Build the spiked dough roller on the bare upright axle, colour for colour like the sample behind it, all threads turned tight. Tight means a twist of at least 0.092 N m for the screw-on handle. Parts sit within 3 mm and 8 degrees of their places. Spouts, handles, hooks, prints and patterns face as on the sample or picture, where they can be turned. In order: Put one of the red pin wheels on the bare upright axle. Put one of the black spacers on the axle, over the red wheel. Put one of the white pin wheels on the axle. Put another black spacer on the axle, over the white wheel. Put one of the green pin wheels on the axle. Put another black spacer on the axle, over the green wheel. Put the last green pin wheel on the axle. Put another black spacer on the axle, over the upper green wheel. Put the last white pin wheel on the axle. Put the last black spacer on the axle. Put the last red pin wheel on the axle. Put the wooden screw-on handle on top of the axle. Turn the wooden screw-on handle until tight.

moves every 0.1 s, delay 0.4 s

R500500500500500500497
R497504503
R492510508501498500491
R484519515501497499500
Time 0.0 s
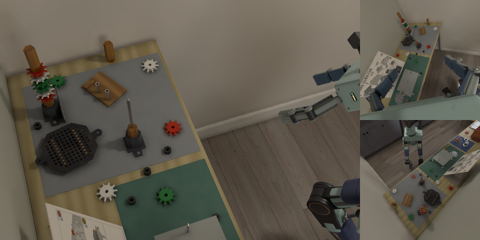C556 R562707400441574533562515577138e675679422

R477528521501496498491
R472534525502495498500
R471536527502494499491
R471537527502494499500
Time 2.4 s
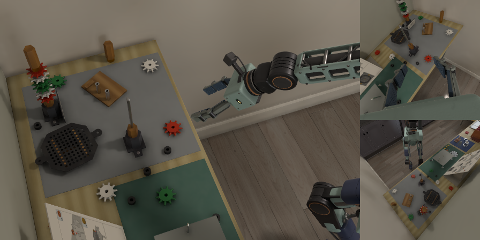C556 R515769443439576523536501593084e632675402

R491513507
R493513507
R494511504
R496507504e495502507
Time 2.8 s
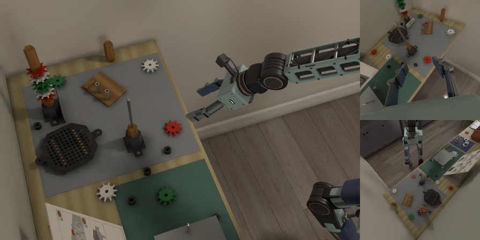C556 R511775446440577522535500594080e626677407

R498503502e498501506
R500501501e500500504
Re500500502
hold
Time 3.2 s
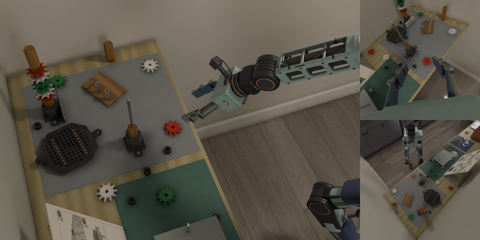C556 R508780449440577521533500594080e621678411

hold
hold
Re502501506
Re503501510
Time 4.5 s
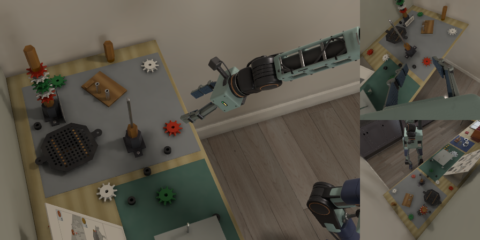C556 R508781449440577522534500594080e622679420

R492521510501494504500
R491523509501494504500
R492524510501492504500e476509496
R492525509501488503500e479512510
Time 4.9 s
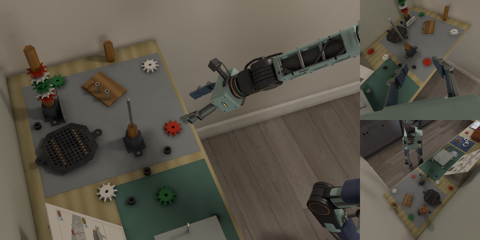C556 R507783451437575520531500595080e622680424

R493525511501485501500e486516531
R493522510500484499500e493518540
R493519509500484499500e491518532
R494518507500483498500e486518519
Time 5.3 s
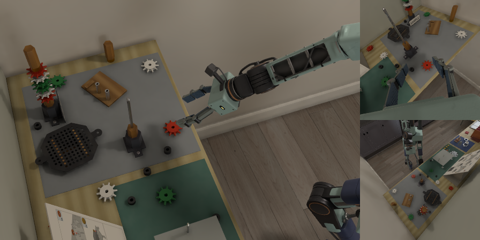C556 R503794455431571514520500598080e613684424

R494518506500484498500e484518513
R495518507500485498500
R496514506501488499500
R498509504501492499500
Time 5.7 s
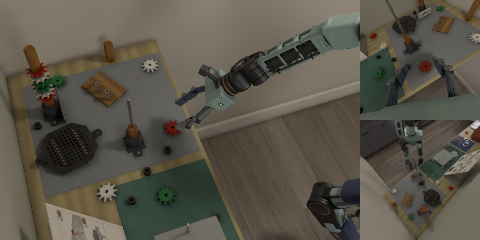C556 R500803459430571497496500600080e608691438

R499504502500496500500
R499502501500498500500
hold
R500500500
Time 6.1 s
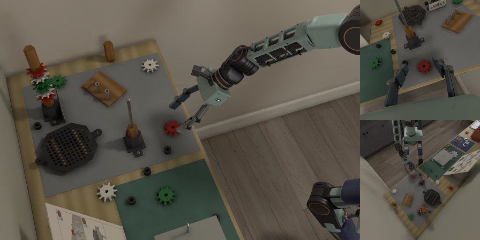C556 R497810461434573484476500597080e602699443

hold
hold
hold
R497508501
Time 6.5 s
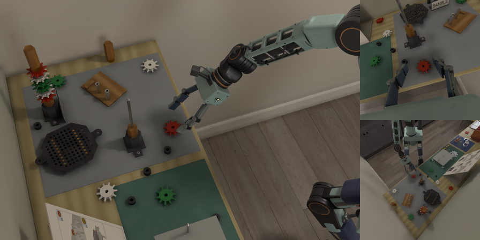C556 R497811462434573482473500596080e600700444

R494517502
R492524502
R493523501
R496518500
R498511499
R499505499
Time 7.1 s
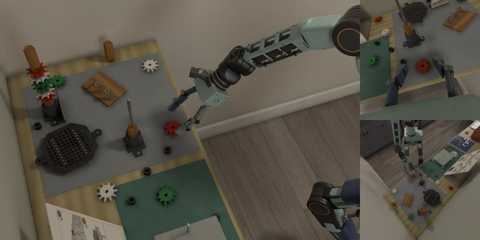C556 R496814462434573482473500596080e599703446

hold
hold
R500500500500500500476
hold
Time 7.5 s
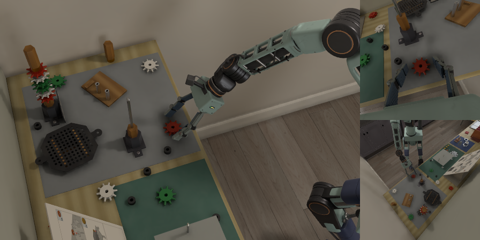C556 R494822462434573482473500596080e595708450

hold
hold
hold
hold
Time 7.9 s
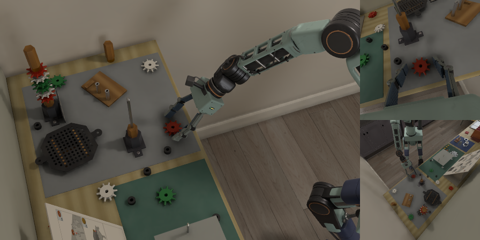C556 R494822462434573482473500596077e595709450

R500500500500500500494
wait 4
R500490500
R499479501
R498465504500499500500
R494455507
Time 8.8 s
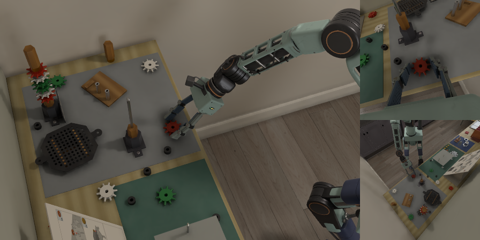C556 R494823462434573482473500596061e595709450

R491450510500498500500
R487449511500498500500
R483448509500498500500
R479448505500498500500
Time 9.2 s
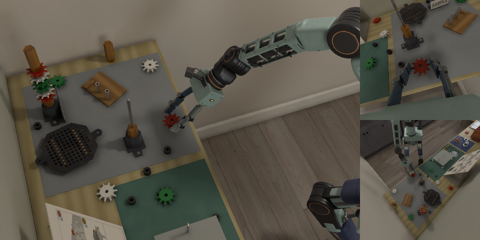C556 R493811464434573481473500596061e597704446

R476450500500498500500
R473452496500498500500
R470454492500498501500
R467457487500498501500
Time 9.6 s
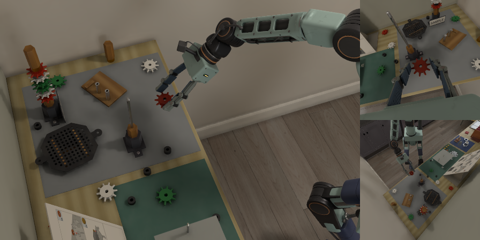C556 R487789468435573479470500595061e598699439

R465461483500498501500
R462464480500498501500
R463478480500498501500
R463490482
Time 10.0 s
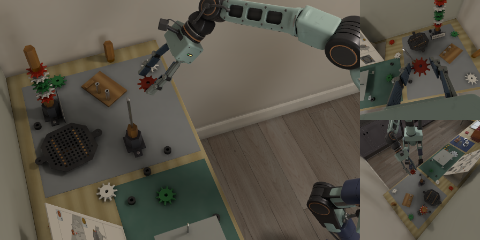C556 R475768465436573477466501594061e593701435

R470500486
R481508493
R490507498
R495505500
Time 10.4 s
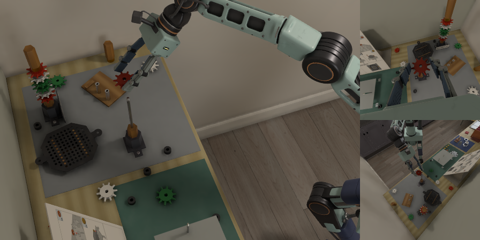C556 R459755457437573475463501593061e582712434

R498502500
R499500500
hold
R500501500
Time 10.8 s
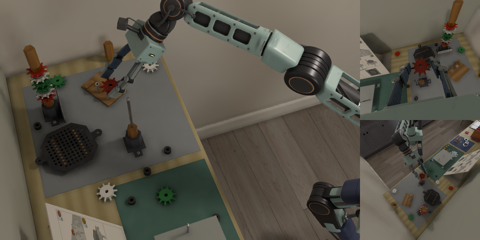C556 R452758454436573474463501593061e574725435

hold
hold
R506500498
R514501495
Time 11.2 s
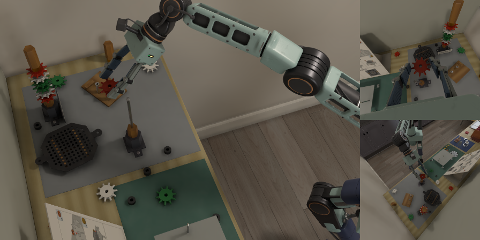C556 R451758454436572474463501593061e574726435

R523501492
R527505490e528456489
R522507492
R513508496
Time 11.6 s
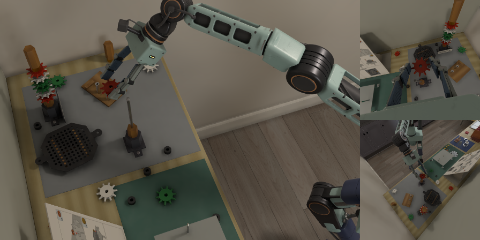C556 R453759453436572474463501593061e575723434

R505508498
R501505499
hold
R500501500
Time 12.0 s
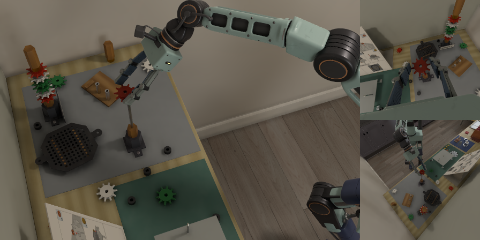C556 R463761450435572475464500593061e586705429

hold
hold
hold
R500504500
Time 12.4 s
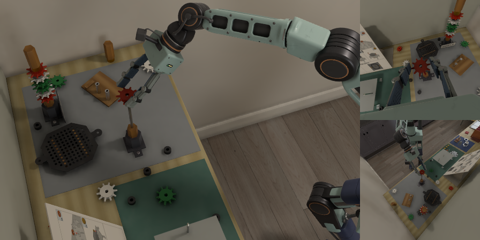C556 R463762449436573475463500593061e587704429

R500508500
R500511500
R500513500
R500522500
R500531500
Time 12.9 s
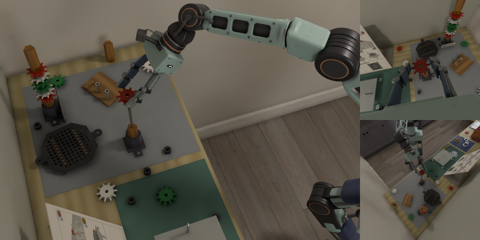C556 R463764449436573475463500593061e587704429

R500538500
R501541500
R501543500
R501542500
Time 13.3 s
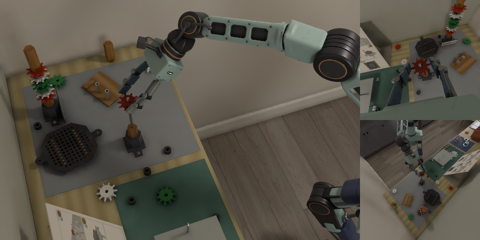C556 R463772449436573475463500593061e586705430

R500534501
R500526500
R500517500
R500510500500500500515
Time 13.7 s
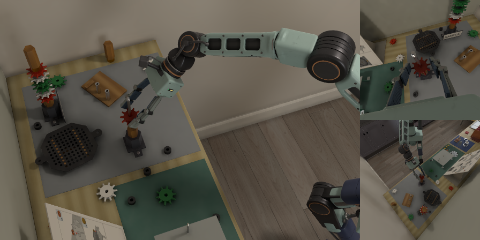C556 R463790449436573475464500593061e584709432

hold
hold
hold
hold
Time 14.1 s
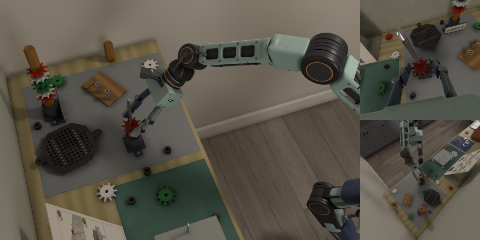C556 R463800450436573475464500593062e581713434

hold
R505494502
R512488504500500500496
R521482505500502500500
R526483503500506499488
R525492498500511499500
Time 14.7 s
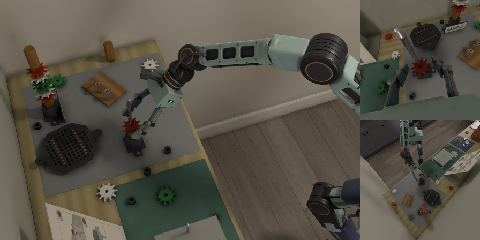C556 R463800450436573475464501593077e581714434

R523503493500515498486e519476485
R521511490500517497500
R520514490501517498486
R520516490501517498500
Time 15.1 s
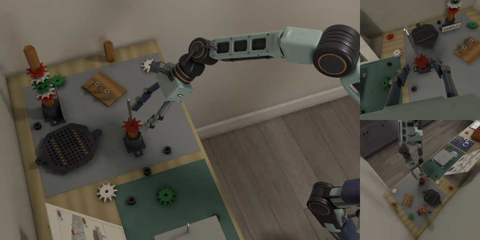C556 R471794451435573478468500595067e588705433

R520518490500517497494
R521521489500512498500
R520525489500506499500
R517522494500503499500
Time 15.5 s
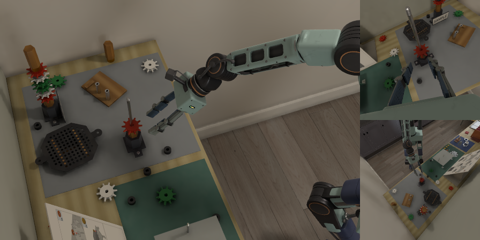C556 R481797447434574494491501600047e595696426

R509514496
R505508497
R502504499
R501503499
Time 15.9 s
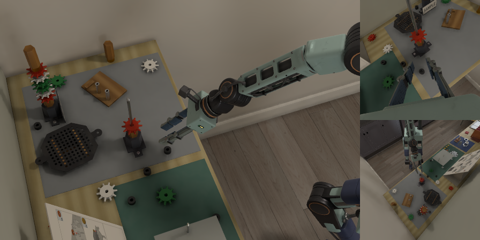C556 R490806443435576506510500600041e598693425

hold
hold
hold
R497508499
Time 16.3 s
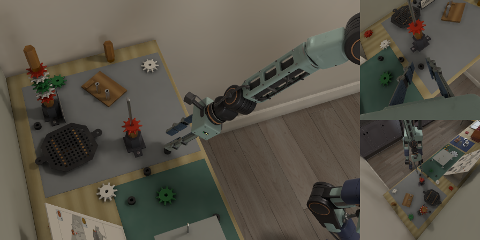C556 R493810442436577507511500599041e599695433

R494517498500499500500
R493522498
R493521499
R495516499
R497511500
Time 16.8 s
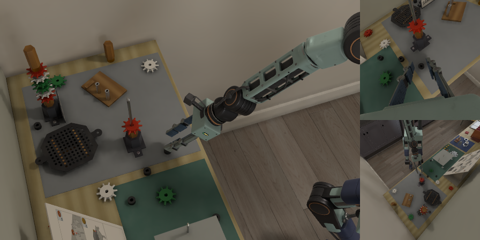C556 R492812441436577506510500599041e599696434

R499505500
hold
hold
R500500500500500500475
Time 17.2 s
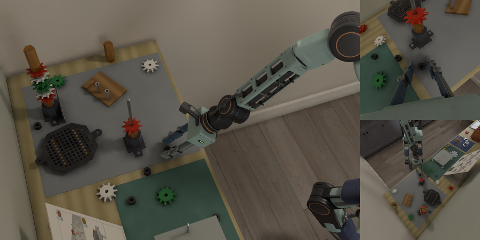C556 R490821441436577506510500600041e595704443

hold
hold
hold
hold
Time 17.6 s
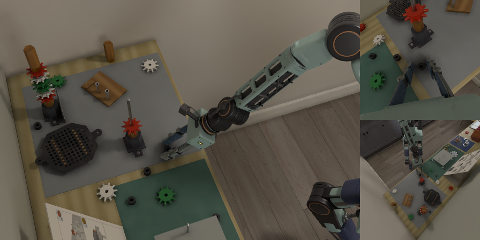C556 R489822441436577506510500600041e594705444

hold
R500500500500500500494
hold
hold
